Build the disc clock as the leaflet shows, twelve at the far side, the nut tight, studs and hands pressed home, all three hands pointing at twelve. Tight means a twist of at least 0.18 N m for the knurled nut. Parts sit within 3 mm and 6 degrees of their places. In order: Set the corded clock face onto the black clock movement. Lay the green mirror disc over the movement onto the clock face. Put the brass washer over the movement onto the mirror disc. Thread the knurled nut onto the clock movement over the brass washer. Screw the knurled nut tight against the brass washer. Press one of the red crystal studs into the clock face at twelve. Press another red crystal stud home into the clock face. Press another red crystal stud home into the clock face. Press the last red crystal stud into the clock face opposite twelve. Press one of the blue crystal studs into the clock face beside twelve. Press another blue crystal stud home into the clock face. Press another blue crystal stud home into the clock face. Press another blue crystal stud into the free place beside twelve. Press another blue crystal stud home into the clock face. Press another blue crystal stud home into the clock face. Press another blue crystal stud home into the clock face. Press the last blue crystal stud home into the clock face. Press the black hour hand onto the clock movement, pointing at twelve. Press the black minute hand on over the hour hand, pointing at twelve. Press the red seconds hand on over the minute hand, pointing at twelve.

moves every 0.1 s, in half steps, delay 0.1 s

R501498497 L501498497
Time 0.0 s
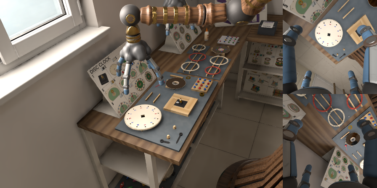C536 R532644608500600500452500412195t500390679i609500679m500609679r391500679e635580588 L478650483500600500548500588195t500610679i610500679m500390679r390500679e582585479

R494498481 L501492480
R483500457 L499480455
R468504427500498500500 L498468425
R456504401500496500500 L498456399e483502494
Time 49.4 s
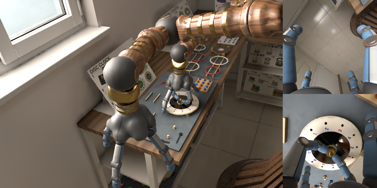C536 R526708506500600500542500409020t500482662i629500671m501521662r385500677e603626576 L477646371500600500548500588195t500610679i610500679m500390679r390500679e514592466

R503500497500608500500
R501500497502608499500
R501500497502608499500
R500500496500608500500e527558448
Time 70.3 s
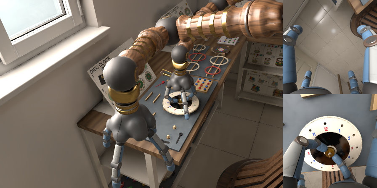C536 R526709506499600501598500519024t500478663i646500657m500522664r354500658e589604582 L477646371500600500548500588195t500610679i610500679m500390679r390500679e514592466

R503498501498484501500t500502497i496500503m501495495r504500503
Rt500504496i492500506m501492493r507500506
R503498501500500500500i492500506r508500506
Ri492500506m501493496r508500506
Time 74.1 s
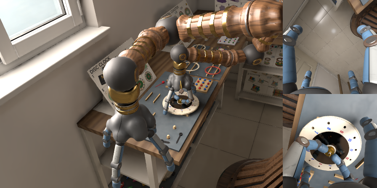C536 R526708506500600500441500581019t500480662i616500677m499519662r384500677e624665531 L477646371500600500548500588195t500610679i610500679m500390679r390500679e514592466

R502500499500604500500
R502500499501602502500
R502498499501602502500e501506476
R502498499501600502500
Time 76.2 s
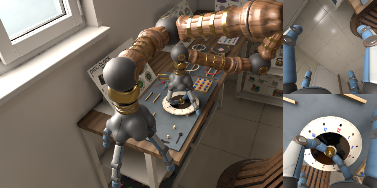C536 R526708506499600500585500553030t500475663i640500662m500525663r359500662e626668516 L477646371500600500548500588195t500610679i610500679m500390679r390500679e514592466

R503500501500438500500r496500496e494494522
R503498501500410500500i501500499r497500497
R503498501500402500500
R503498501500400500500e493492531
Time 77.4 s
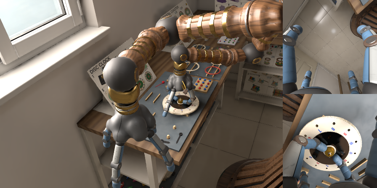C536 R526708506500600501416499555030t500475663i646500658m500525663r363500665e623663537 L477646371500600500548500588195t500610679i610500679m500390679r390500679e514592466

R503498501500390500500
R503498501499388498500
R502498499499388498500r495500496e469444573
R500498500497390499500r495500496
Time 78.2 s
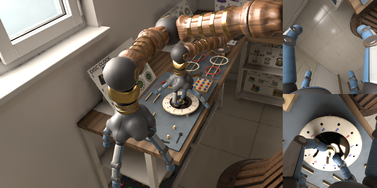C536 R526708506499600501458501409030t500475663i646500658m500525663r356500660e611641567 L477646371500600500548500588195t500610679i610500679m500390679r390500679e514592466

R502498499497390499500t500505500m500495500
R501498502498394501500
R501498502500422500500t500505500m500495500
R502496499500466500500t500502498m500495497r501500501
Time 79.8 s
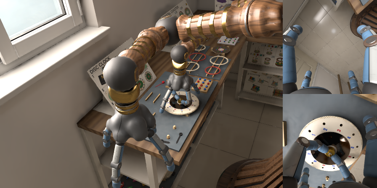C536 R526708506500600500553500415019t500481662i620500675m500520662r380500675e601625577 L477646371500600500548500588195t500610679i610500679m500390679r390500679e514592466

R502498499500588500500i496500501r503500502
R502498499500604500500e530556466
R502498499500606500500
R502498499500604500500
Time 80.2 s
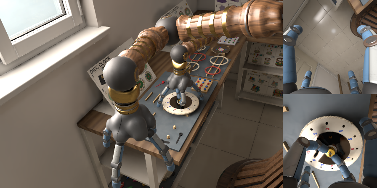C536 R526708506500600500501500400019t500481662i615500677m500520662r384500677e606633572 L477646371500600500548500588195t500610679i610500679m500390679r390500679e514592466

R502498499501604502500
R502498499503604501500
R501498497500606500500
R501498497500606500500e523548439
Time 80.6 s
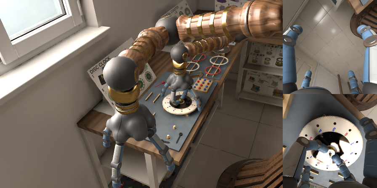C536 R526708506500600500429500430019t500481662i615500677m500520662r384500677e614646561 L477646371500600500548500588195t500610679i610500679m500390679r390500679e514592466

R501498497501604502500
R501498497501604502500
R501498497500600500500e513536436
R500498500502584499500
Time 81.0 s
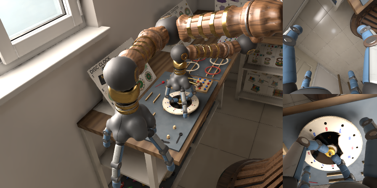C536 R526708506500600499400500502019t500481662i615500677m500520662r384500677e620657547 L477646371500600500548500588195t500610679i610500679m500390679r390500679e514592466

R500498500503566501500
R499498498501558502500
R499498498501558502500e501512471
R500498500501558502500
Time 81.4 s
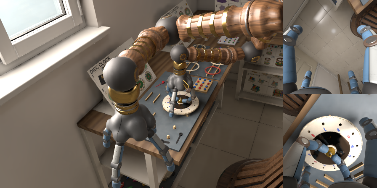C536 R526708506500600500417501555019t500481662i615500677m500520662r384500677e623663536 L477646371500600500548500588195t500610679i610500679m500390679r390500679e514592466

R500496500501558502500
R499496498501558502500t500513489m498480485
R499496498501558502500
R500498500501558502500e496502484
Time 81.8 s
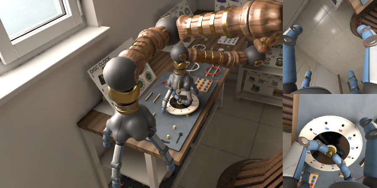C536 R526708506500600500449500586019t500481662i615500677m501520662r384500677e624665529 L477646371500600500548500588195t500610679i610500679m500390679r390500679e514592466

R500498500500558500500
R500496500500558500500
R498496501501558502500
R497496499501558502500
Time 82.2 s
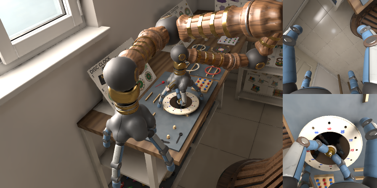C536 R526708506501600500491501600019t500481662i615500677m501520662r384500677e625667525 L477646371500600500548500588195t500610679i610500679m500390679r390500679e514592466

R498498501501554502500
R498498501501532502500
hold
hold
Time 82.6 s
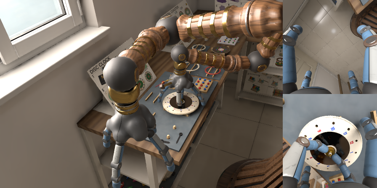C536 R526708506500600500527500596019t500481662i615500677m500520662r384500677e625668521 L477646371500600500548500588195t500610679i610500679m500390679r390500679e514592466

R498496501500518500500
R500496500500538500500
R500496500501546502500e494500500
R498498501501546502500
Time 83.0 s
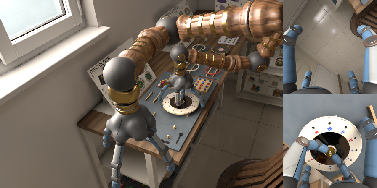C536 R526708506500600500541500591019t500481662i615500677m501520662r384500677e625668520 L477646371500600500548500588195t500610679i610500679m500390679r390500679e514592466

R498496501500546500500
R498496501500546500500
R498498501501546502500
R497498503501542502500t500514489m494480485
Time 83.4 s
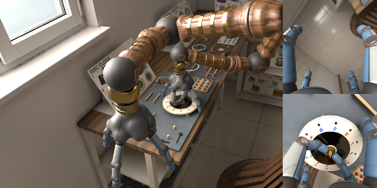C536 R526708506501600500569499572020t500481662i615500677m503520663r384500677e625668518 L477646371500600500548500588195t500610679i610500679m500390679r390500679e514592466

R497496503501526502500
R497496503501510502500
hold
hold
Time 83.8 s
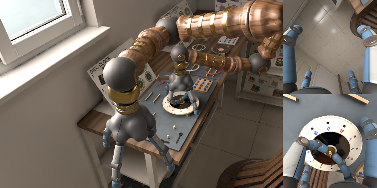C536 R526708506500600501583499556020t500481662i615500677m502520663r384500677e625668517 L477646371500600500548500588195t500610679i610500679m500390679r390500679e514592466

R503498501500500500500
hold
hold
hold
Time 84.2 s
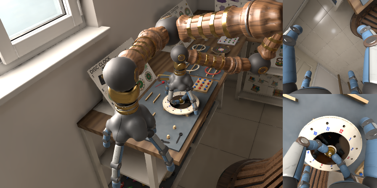C536 R526709506501600501583499556020t500481662i615500677m501520663r384500677e625668517 L477646371500600500548500588195t500610679i610500679m500390679r390500679e514592466

Rt501512491m497483488
Rt500505496m498492495
Rt500499500m501500500
Rm500501500
Rt500498500m500502500
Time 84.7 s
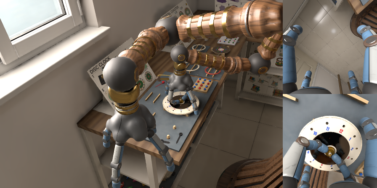C536 R526708506500600501582499557022t500479663i615500677m501521663r384500677e625668517 L477646371500600500548500588195t500610679i610500679m500390679r390500679e514592466

Rt500498499m500502499
Rt500496499i502500499m500504499r498500499
Rt500497500m500503500
Ri513500493m499502500r485500492
Ri520500489r483500490
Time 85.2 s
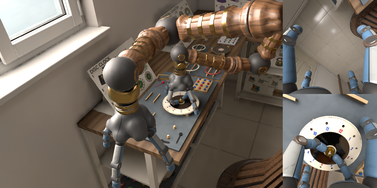C536 R526708506500600501583499556030t500475662i617500676m501525663r383500676e625668517 L477646371500600500548500588195t500610679i610500679m500390679r390500679e514592466

Ri518500490r483500490
Ri516500489r484500489
Ri511500492r488500490
Ri508500493r492500493
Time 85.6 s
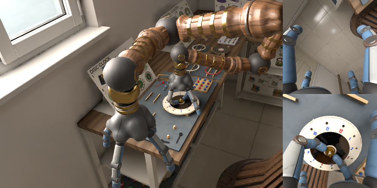C536 R526708506500600501583499556030t500475663i639500663m500525663r360500663e625668517 L477646371500600500548500588195t500610679i610500679m500390679r390500679e514592466

hold
R502500499i501500499
Ri503500497
R504500500i503500497
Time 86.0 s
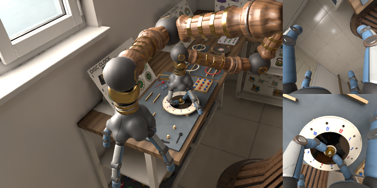C536 R526708506500600501583499556030t500475663i641500662m500525663r355500658e625668517 L477646371500600500548500588195t500610679i610500679m500390679r390500679e514592466

R504500500499500503500i505500496
hold
R503498501500500500500i505500496
Rt500504500m500496500
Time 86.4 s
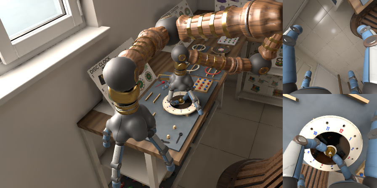C536 R526709506499600500583500556030t500475663i643500660m500525663r355500658e626669516 L477646371500600500548500588195t500610679i610500679m500390679r390500679e514592466

Rt500505500
Rm500495500
Rm500495500
Rt500501499m500498499
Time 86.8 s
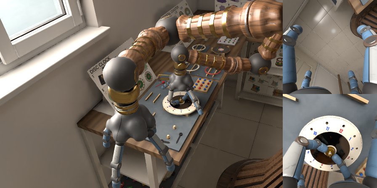C536 R526709506500600500583500556023t500479663i646500658m500521663r355500658e626669516 L477646371500600500548500588195t500610679i610500679m500390679r390500679e514592466

Rt500507495i497500503m500490493r504500503
Rt500512491i493500506m500483486r508500506
Rt500514490i493500506m500480484r508500506
R503498501500504500500i492500506r508500506
R500498500500510500500t500514490i492500506m499480485r508500506
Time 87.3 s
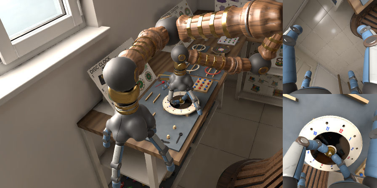C536 R526709506500600500583500557020t500480662i640500662m500520662r361500663e626669516 L477646371500600500548500588195t500610679i610500679m500390679r390500679e514592466

R498496501500516500500i492500506r508500505
R499496503500520500500i492500505r508500505
R499498503501520502500i492500505m498479484r508500505
R499498503501520502500i494500504r508500505
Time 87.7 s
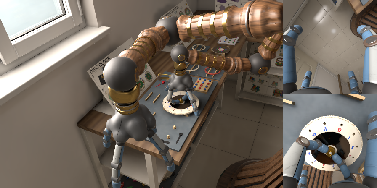C536 R526708506500600500588500548020t500481662i631500669m502520662r371500669e625669516 L477646371500600500548500588195t500610679i610500679m500390679r390500679e514592466

R499498503500518500500i493500504m496478484r508500504
R500498504500512500500i495500503r509500504
R500498504501510502500
R500498504501508502500
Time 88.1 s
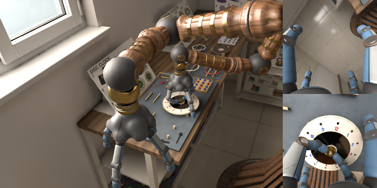C536 R526708506500600500593500538020t500481662i623500674m504520663r381500675e625669516 L477646371500600500548500588195t500610679i610500679m500390679r390500679e514592466

R500498504500508500500i499500500m493478483
R503498501500500500500
hold
Ri497500501
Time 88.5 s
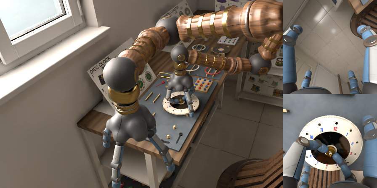C536 R526708506500600501594500535020t500481662i621500675m504520663r384500676e626669515 L477646370500600500548500588195t500610679i610500679m500390679r390500679e514592466

hold
Ri496500502m492478483
Rt500510493i498500501m496484489
Rt500503498i501500500m498495497
Rt500499500i502500499m500501500
Rt500498500
Rt500498500m500502500
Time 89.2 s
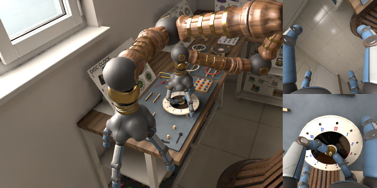C536 R526708506500600501593500536023t500479663i619500676m505522663r384500676e626669515 L477646371500600500548500588195t500610679i610500679m500390679r390500679e514592466

Rt500498500m499502500
Rt500497500i502500499m499504500r498500499
Rm499503500
Ri510500494m499501500r489500495
Ri517500490m498500500r485500492
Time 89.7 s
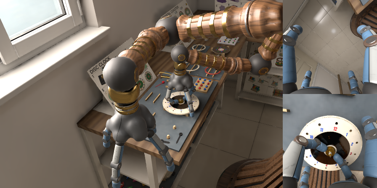C536 R526708506500600501594500535030t500476663i620500675m504525663r383500676e626669515 L477646371500600500548500588195t500610679i610500679m500390679r390500679e514592466

R502500499500490500500i518500488m497500500r479500487
R503500501500454500500i515500489r482500488
R503498501498420501500i510500492r487500490
R503498501498406501500i507500495r493500494
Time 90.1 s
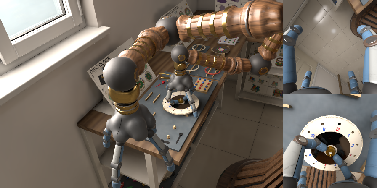C536 R526709506500600501587500549030t500475663i639500663m501525663r361500664e626669516 L477646371500600500548500588195t500610679i610500679m500390679r390500679e514592466

R503498501500402500500e495494526
R503498503500400500500i501500499r497500497
R501498504500400500500r497500497
R501498502500400500500i502500498r497500497e493492531
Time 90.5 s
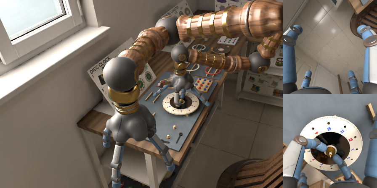C536 R526708506500600500531500595030t500475663i644500659m501525663r359500662e626668519 L477646371500600500548500588195t500610679i610500679m500390679r390500679e514592466

R503500501500406500500i504500497r497500497
R503500501500442500500r497500497
Ri502500498r497500497
Rr497500497
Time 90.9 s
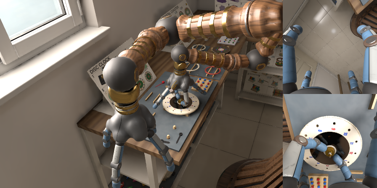C536 R526708506500600500468500595030t500475663i645500658m501525663r361500664e625667524 L477646371500600500548500588195t500610679i610500679m500390679r390500679e514592466

Rr496500496
R503498501500500500500t500503500m499497500r491500492
Rt500505500m499495500
Rt500505500m500495500
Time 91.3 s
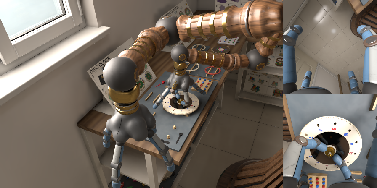C536 R526708506500600500467500595028t500477663i646500657m500524663r361500664e625667524 L477646371500600500548500588195t500610679i610500679m500390679r390500679e514592466

Rt500500499m500494500
Rt500503498i499500501m500496497r496500496
Rt500509494i494500505m500488491r499500499
R504500499t500514490i493500506m500481484r503500502
Rt500515489i492500506m500479483r506500504
